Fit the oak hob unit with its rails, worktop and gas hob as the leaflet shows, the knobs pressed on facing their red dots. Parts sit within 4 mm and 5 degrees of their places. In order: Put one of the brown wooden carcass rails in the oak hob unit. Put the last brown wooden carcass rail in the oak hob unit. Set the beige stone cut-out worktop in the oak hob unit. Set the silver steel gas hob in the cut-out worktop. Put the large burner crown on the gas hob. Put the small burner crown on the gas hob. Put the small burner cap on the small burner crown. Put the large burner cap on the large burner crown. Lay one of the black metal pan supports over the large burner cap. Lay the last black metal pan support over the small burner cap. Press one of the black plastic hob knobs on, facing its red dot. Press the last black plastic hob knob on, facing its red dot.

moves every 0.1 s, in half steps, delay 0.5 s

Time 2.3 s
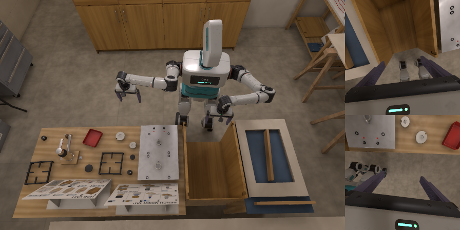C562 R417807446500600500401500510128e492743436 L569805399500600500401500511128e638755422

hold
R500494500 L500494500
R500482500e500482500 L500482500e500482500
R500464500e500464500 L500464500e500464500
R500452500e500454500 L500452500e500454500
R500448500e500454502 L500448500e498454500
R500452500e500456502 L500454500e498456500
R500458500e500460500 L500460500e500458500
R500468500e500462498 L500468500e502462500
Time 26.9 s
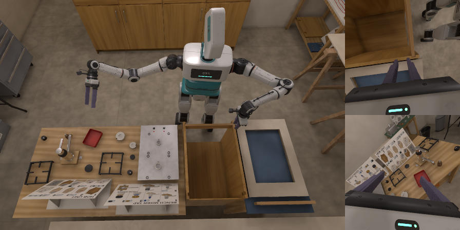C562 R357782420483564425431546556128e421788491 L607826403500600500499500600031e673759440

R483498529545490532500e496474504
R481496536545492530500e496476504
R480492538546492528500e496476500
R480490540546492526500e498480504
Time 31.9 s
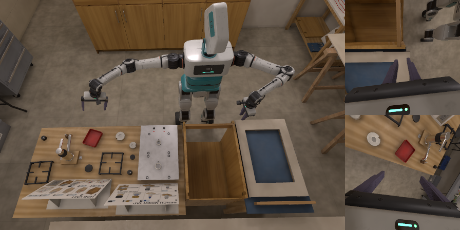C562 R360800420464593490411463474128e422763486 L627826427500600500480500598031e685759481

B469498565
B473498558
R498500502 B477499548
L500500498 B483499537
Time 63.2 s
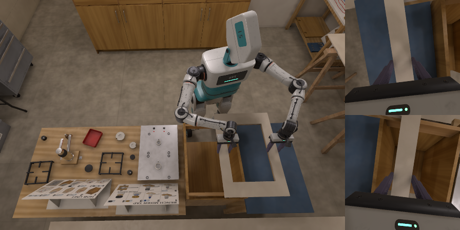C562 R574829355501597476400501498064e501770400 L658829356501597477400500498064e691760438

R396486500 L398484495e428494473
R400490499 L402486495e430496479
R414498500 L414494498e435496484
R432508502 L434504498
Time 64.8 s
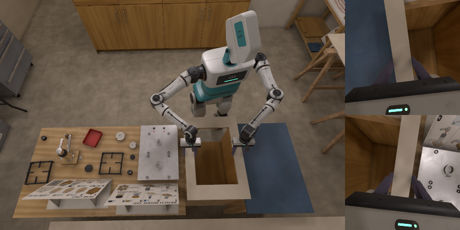C562 R523837352501597476400501498064e470771423 L607836353501597477400500499064e657764425

R497494506 L500492504494500501500
R497502506498502502500 L500498504
R499506508 L500502502
R499510506 L500506502
R499510506 L500508504
R499510506 L500508504
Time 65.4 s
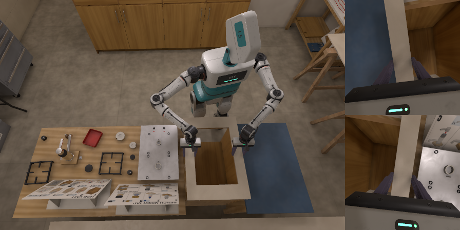C562 R523837352501597476400501498064e470771423 L607837353501597477400500498064e657764425

R499506506 L500504504
R499500506 L500498504
R500496504 L500494504
L502490504
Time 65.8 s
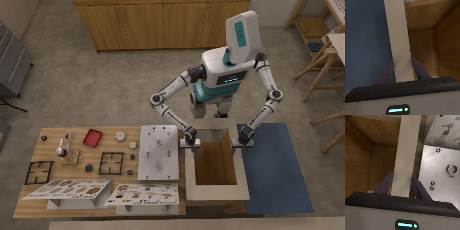C562 R522843352501597475400501499064e469772424 L606843353501597476400501499064e657767425

hold
R499494506
hold
hold
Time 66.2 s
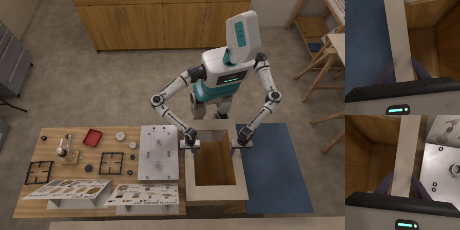C562 R522846352501597475400501499064e470773423 L606846353501597476400500499064e656769425

R500506504498500500514 L502502502498500500514
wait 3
R500502502
hold
R500490500 L500492502
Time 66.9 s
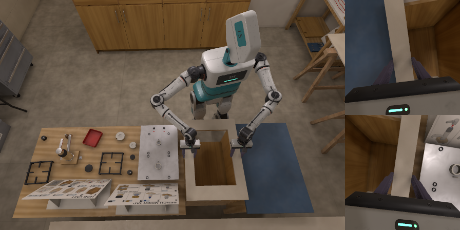C562 R522846352501597474400501499064e470773423 L606846353500597475400500499064e656770425

R500472500 L500474502
R500454498500490500540 L498454504500508500540e512470501
R499444492500472500540e498490502 L495444510500526500540e522464504
R498454484502450502540e498484500 L494452518502548500540e532474505
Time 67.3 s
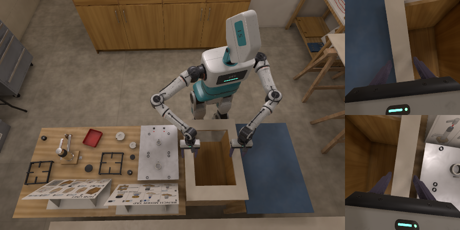C562 R522847353501597474400501499078e470774424 L607846353501597475400500499078e656770425

R496476476502430502538e502488496 L490474523502568500530
R497492472500420502500e507496491 L489492527502578498500
R496498474500416502500e511502487 L489498529502582498500
R496496476500414502500e518504480 L489496529502582498500
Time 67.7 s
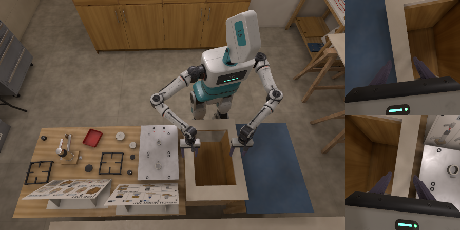C562 R522841352502597474400501496078e469772424 L606841354500597475400500502078e658766425

R494496475500414502500e525502472 L491494529502580498500
R494498475500416502500e533504465 L491496527502570498500
R492496475500416502500e542500458 L494498520502554500500
R492496475500416502500 L497498512502534500500
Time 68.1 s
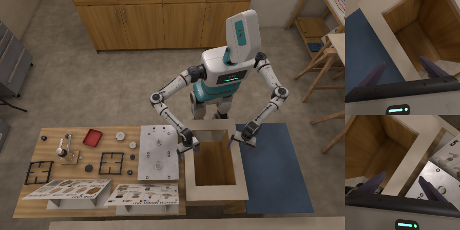C562 R522835348512597478413500450120e470770423 L604834358489597478411501546121e665763426

R490496475498418502500
R492498479500428502500
R494498483500446502500
R495498489498468502500
